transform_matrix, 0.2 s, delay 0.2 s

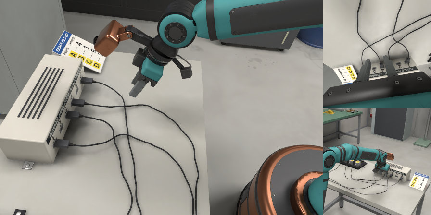R 749 -280 130, 41 -11 -91, 26 97 0, 36. Camera 823 246 628, -20 -65 -73, -98 19 9
matrix: -0.876 0.259 0.406 0.749 0.235 0.966 -0.109 -0.280 -0.421 0.000 -0.907 0.130; gripper: 0.036

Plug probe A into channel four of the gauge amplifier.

done
